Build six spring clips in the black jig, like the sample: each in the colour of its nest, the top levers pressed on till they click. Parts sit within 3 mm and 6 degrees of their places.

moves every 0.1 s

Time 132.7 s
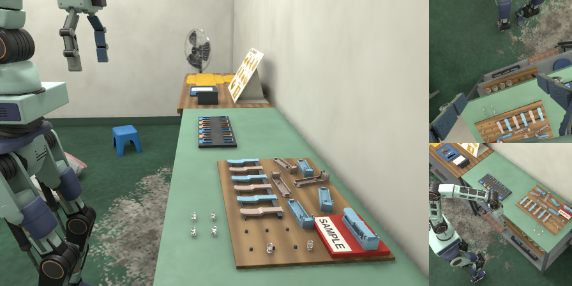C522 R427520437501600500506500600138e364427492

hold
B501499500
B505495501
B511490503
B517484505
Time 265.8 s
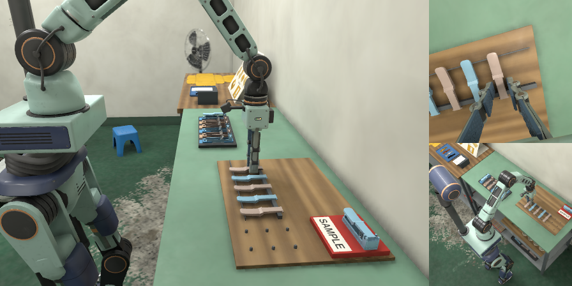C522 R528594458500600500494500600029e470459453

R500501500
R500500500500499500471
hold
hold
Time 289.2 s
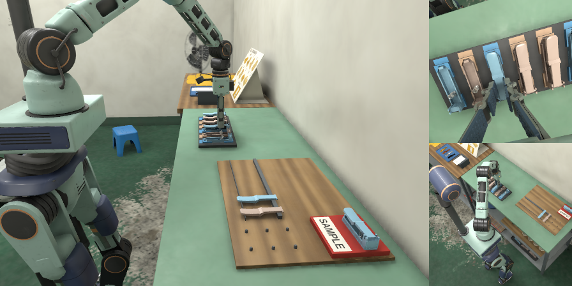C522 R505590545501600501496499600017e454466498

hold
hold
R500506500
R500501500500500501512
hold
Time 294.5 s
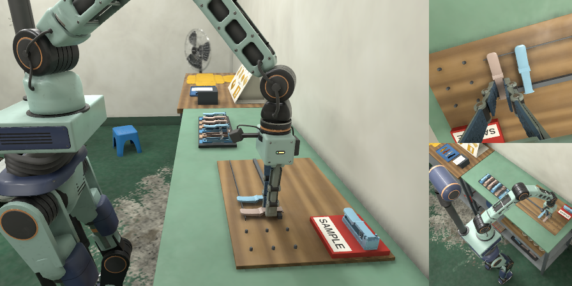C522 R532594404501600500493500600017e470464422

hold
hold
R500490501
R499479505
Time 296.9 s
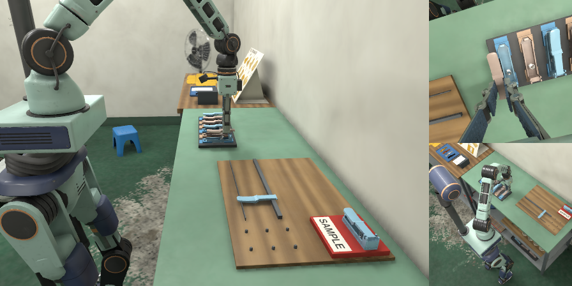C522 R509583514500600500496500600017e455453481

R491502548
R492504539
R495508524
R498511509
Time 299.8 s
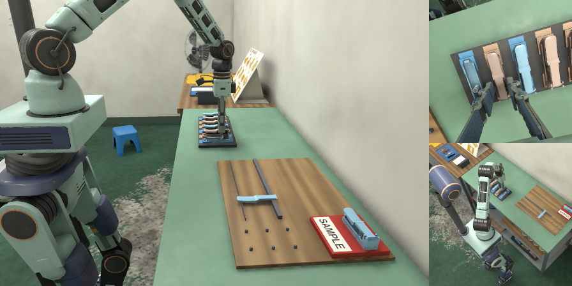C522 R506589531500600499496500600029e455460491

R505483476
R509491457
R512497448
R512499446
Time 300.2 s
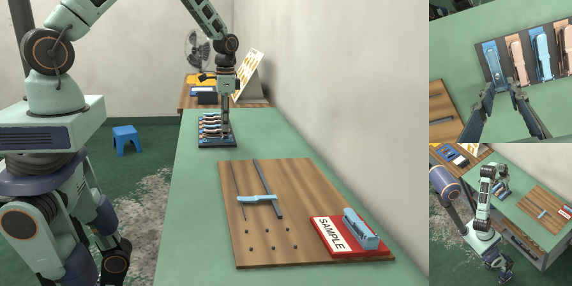C522 R509584515500600500496500600029e455454482

R511500447
R511500446
R511500446499499500500
R512500447
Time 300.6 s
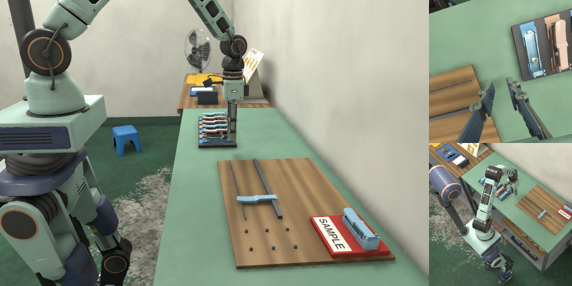C522 R514584492500600500495500600029e458450470

R512500446
R511500446500500500500
R511500447
R512500446
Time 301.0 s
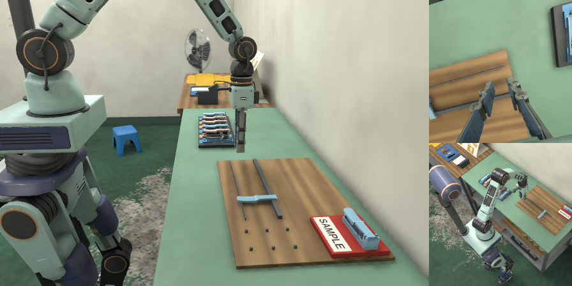C522 R519584471500600500495500600029e461450457

R512500447
R511500447500499500500
R511500446
R511500446
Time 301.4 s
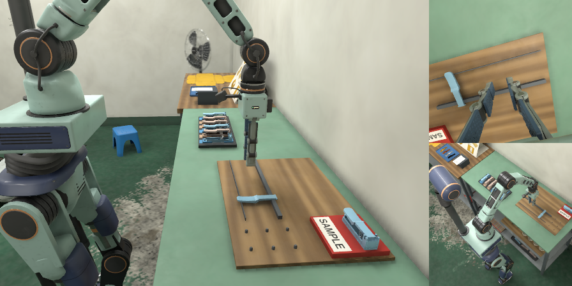C522 R524583448500600500494500600029e463451445

R511501447
R512501448
R510505455
R508510464
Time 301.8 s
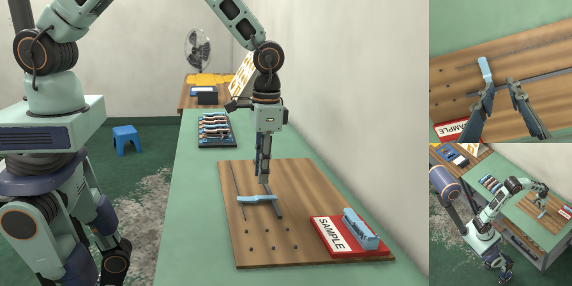C522 R530584422500600500494500600029e466455433

R504514480
R502513492
R500508500
hold
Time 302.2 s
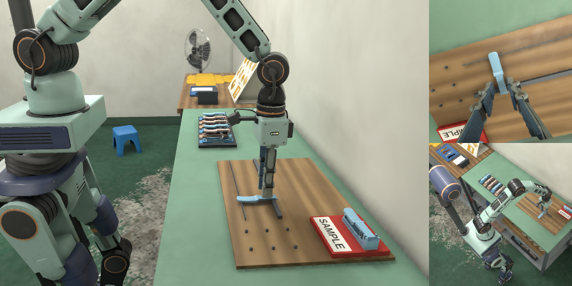C522 R531589417500600500494500600029e469459430

R500501500
hold
R500501500
R500504500
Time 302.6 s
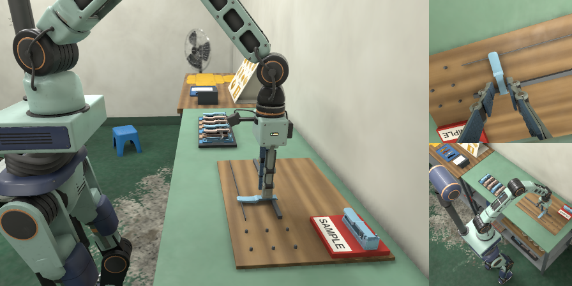C522 R531590417501600500494500600029e469459430

R500508500500499500500
R500510500
R500510500
R500506500
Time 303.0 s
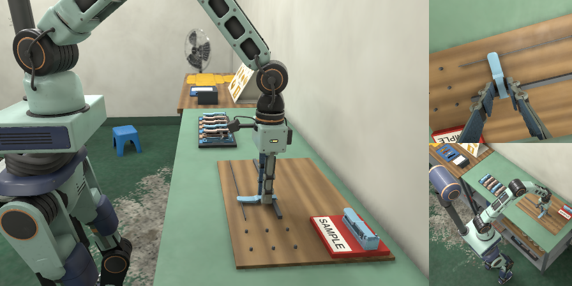C522 R531594417500600500493500600029e470461429

R500503500
hold
R500500500500500500471
R500500500
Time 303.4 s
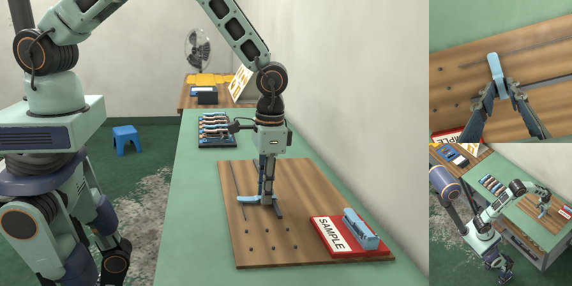C522 R531594417500600500493500600023e471462429

hold
hold
hold
hold
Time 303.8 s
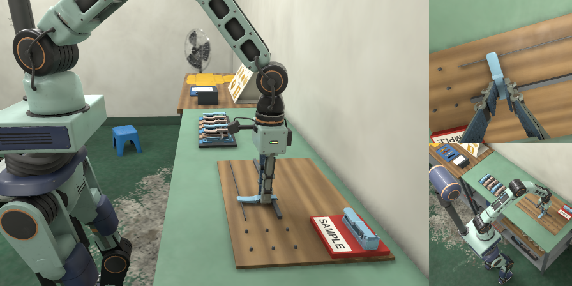C522 R531594417500600500493500600017e471462429

hold
hold
R500490501
R499480505
R495475521
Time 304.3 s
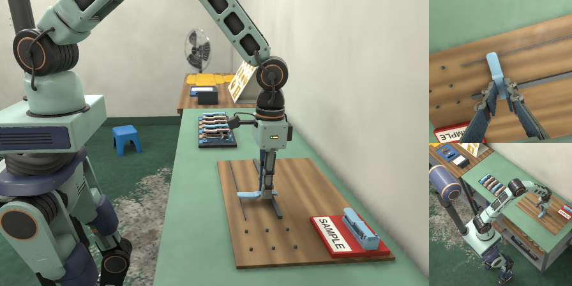C522 R531590418501600500493500600017e469459430

R491477537
R489485548
R488493551500501500500
R487498552
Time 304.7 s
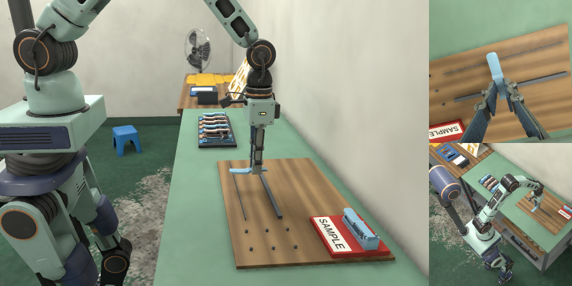C522 R526583437501600499494501600017e464451441

R487499553
R487500553
R488500552500501501500
R488500553
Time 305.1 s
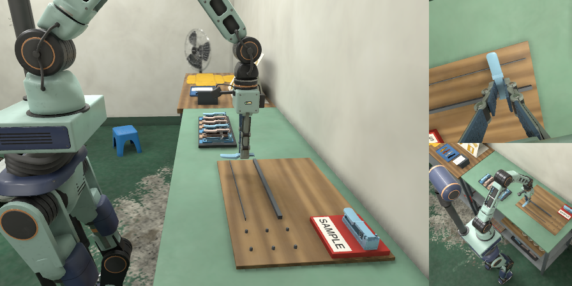C522 R520583460501600499495501600017e461449453

R487500553
R487500552501500500500
R487500553
R488500553
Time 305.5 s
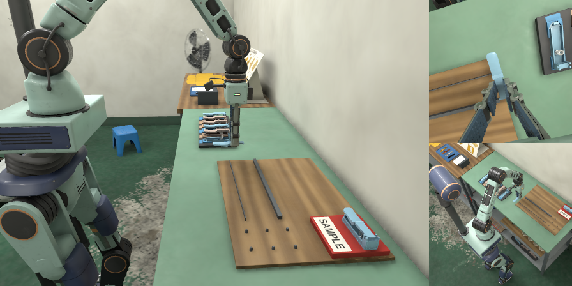C522 R515583483501600500495500600017e458449465

R488501553500501501500
R487500553
R488500551
R489502545
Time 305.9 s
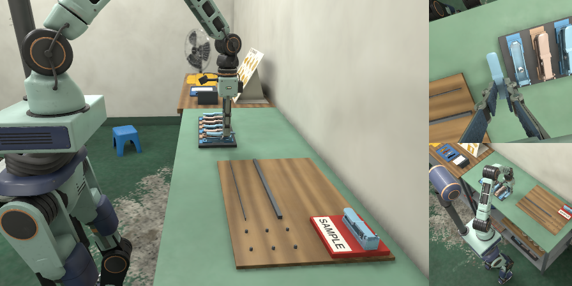C522 R509583506500600499496501600017e455451477

R491505537501500500500
R495508522
R498511509
R500508502
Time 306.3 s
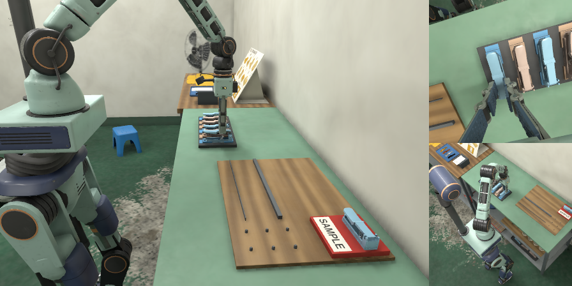C522 R506586517500600500496500600017e455454483

hold
R500500499
hold
hold
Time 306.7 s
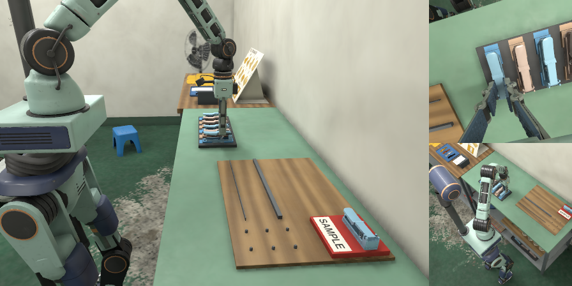C522 R506587517500600500496500600017e455455483

R500502500499501500500
R500504500
R500506500
R501506500500500499500
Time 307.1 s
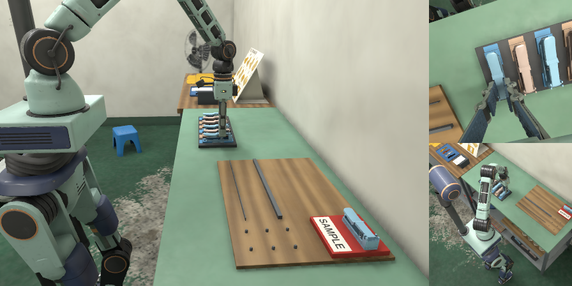C522 R506589517500600499497501600017e456456484

R501506500
R500507500
R499508499
R499511499
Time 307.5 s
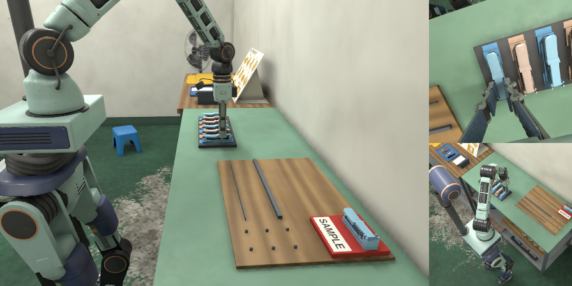C522 R507590517502600500497500600017e456456485

hold
hold
hold
R500505500
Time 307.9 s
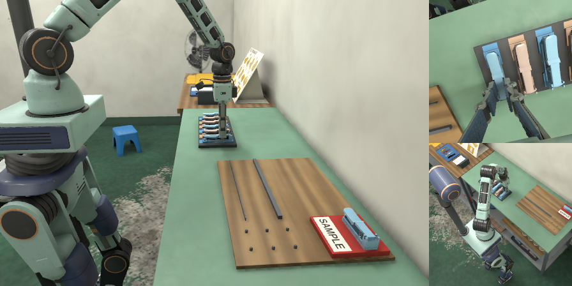C522 R507590517501600500497500600017e456456485

R500501500499500501512
R499500499
hold
R500500500
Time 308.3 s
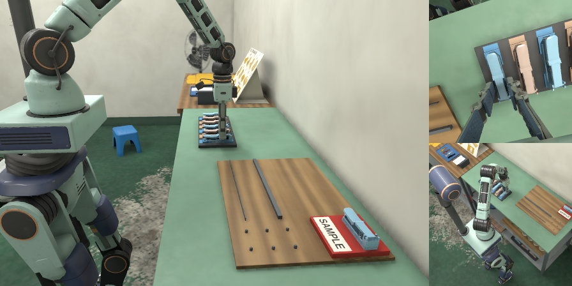C522 R506590517501600499497501600029e456456485

R500498500
R500490500
R500478500500500500540
R499464500500500500540
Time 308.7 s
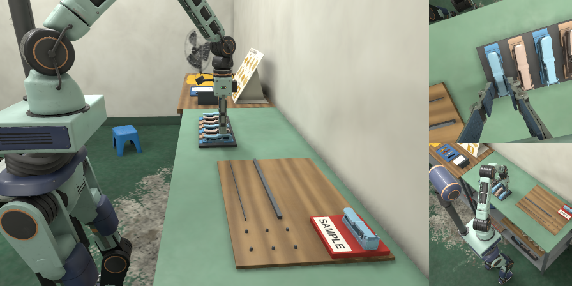C522 R506584517501600499497501600033e454454484

R495454500500500500540
R486451500500500500540
R477456499500500501540
R469474498
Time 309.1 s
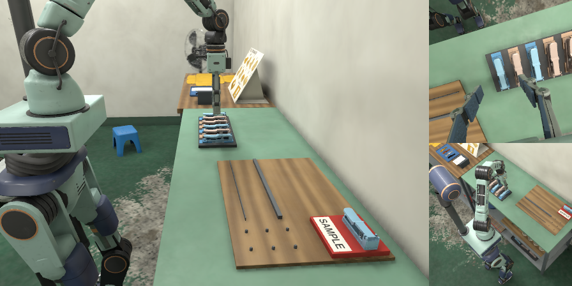C522 R499564517501600500497500600086e443442478

R466492498
R473503499
R484506500
R494505500
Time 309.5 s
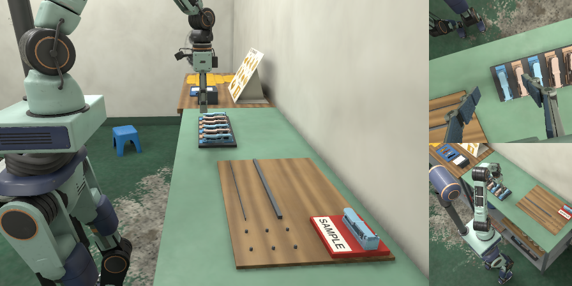C522 R489565516500600499497501600090e437438476

hold
hold
hold
hold
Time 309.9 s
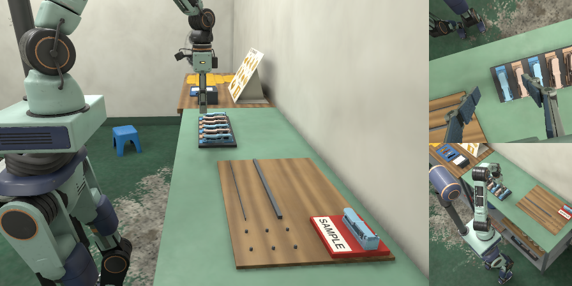C522 R489565516500600499497501600090e437438476

hold
hold
hold
hold
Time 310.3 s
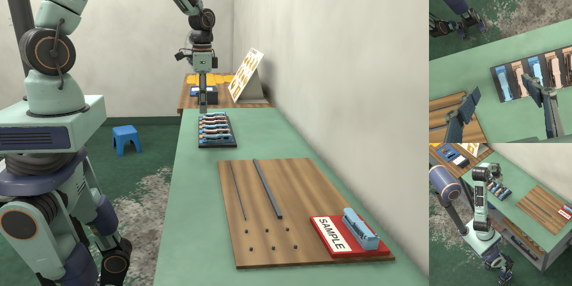C522 R489565516500600499497501600090e437438476

done
